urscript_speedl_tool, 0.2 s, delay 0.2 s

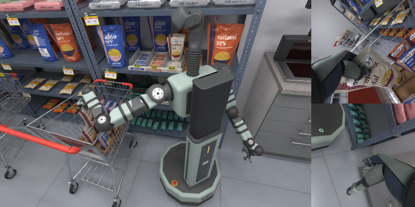R 589 1183 672, 20 97 -12, -12 14 98, 81, tips 13 -10 103, 18 89 104, 3 90 105, -11 90 102. L -546 757 837, -16 98 7, 93 18 -33, 6, tips 13 -29 104, 18 -49 105, 4 -47 105, -10 -43 103. Base. Camera 1631, -5 67 74, 100 8 0

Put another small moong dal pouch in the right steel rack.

speedl(in_tool([0.000, 0.000, 0.000, 0.00, 0.00, 0.00]), a=5) # right
rq_move(0) # right
set_thumb([0.000, 0.000, 0.000]) # right
set_index([0.000, 0.000, 0.000]) # right
set_middle([0.000, 0.000, 0.000]) # right
set_ring([0.000, 0.000, 0.000]) # right
speedl(in_tool([0.184, 0.035, -0.081, 0.03, 0.06, 0.39]), a=5) # left
rq_move(255) # left
set_thumb([0.000, 0.000, 0.000]) # left
set_index([0.000, 0.000, 0.000]) # left
set_middle([0.000, 0.000, 0.000]) # left
set_ring([0.000, 0.000, 0.000]) # left
set_base([0.000, 0.000, 0.00])
